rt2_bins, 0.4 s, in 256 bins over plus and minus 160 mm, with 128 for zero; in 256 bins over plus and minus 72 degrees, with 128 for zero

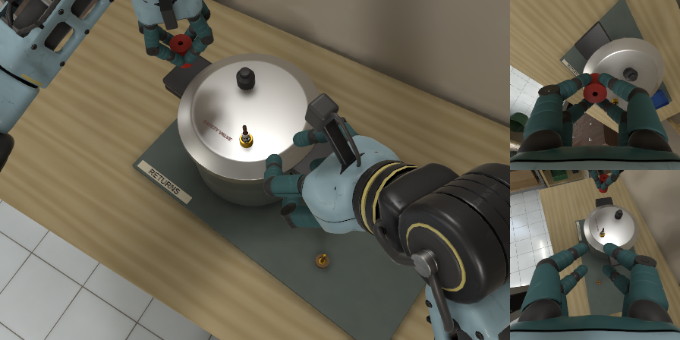R 522 17 373, 23 65 -73, 95 -31 2, 21, tips 19 -18 131, 19 19 131, -19 19 131, -19 -19 131. L 635 264 290, 0 0 -100, 68 -73 0, 8, tips 19 12 130, 19 -12 130, -19 -6 131, -19 8 130. Base. Camera 344 -61 807, 32 24 -92, 52 -86 -5

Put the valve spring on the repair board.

0 155 179 91 115 128 115 210 128 128 128 128 128 128 128 128 128 128 128 128 128 129 128 128 128 128 255 128 128 128 128 128 128 128 128 128 128 128 128 128 128 128
